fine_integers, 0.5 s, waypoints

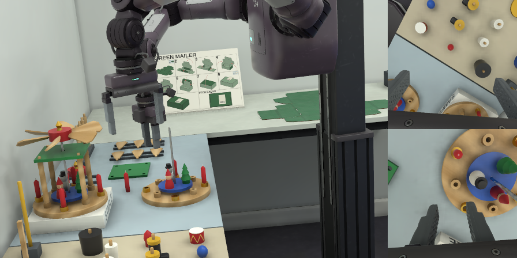R 448 -141 148, 0 2 -100, -52 85 2, 36. L 505 270 320, 0 0 -100, 93 36 0, 110. Base. Camera 558 1578 649, -13 -96 -26, -98 16 -9
44787,-14107,14803,-8553,30170,290,3585,50479,26983,32041,17746,25891,0,11000,0,0,0

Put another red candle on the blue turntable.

53525,-14943,10473,-8191,30361,56,3585,50457,26977,32071,17743,25895,5,11000,1,0,-1
